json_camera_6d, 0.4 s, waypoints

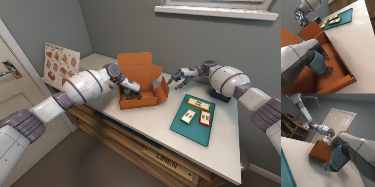R 222 -58 786, -64 64 44, -76 -41 -51, 38, tips 21 18 153, 22 98 155, 8 55 93. L -48 41 800, 0 74 67, -99 7 -8, 16, tips 22 -32 153, 23 -83 154, 9 -54 91. Base. Head -2 42. Camera 1466, 0 -75 -67
{"right": {"position": [0.222, -0.058, 0.786], "rotation": [0.143, 0.654, -0.743, -0.758, -0.411, -0.507], "gripper": 0.038, "thumb": [0.021, 0.018, 0.153], "index": [0.022, 0.098, 0.155], "middle": [0.008, 0.055, 0.093]}, "left": {"position": [-0.048, 0.041, 0.800], "rotation": [0.103, 0.667, -0.738, -0.995, 0.068, -0.077], "gripper": 0.016, "thumb": [0.022, -0.032, 0.153], "index": [0.023, -0.083, 0.154], "middle": [0.009, -0.054, 0.091]}, "base": [0.000, 0.000, 0.000], "head": [-0.042, 0.729]}

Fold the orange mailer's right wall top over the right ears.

{"right": {"position": [0.185, -0.041, 0.796], "rotation": [0.144, 0.650, -0.746, -0.686, -0.478, -0.549], "gripper": 0.037, "thumb": [0.021, 0.018, 0.153], "index": [0.021, 0.098, 0.155], "middle": [0.008, 0.055, 0.093]}, "left": {"position": [-0.048, 0.047, 0.805], "rotation": [0.101, 0.664, -0.740, -0.995, 0.064, -0.078], "gripper": 0.021, "thumb": [0.022, -0.029, 0.154], "index": [0.022, -0.087, 0.155], "middle": [0.008, -0.054, 0.091]}, "base": [0.000, 0.000, 0.000], "head": [-0.042, 0.729]}
